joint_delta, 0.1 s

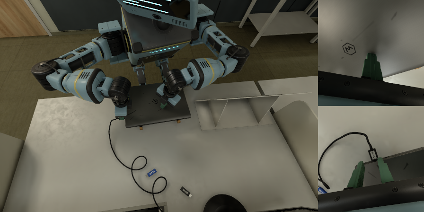R joints 143 61 -96 122 99 -102 -16, 438 -307 122, -2 -16 -99, -97 22 -2, 31. L joints 134 6 -90 96 99 -78 31, 445 -94 96, -3 -21 -98, 85 51 -13, 0. Torso joints 252. Base. Camera 782 -249 774, -44 18 -88, 33 94 2

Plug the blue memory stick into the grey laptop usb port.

R522461497437517492637500 L485498485500488511499500 B500500500
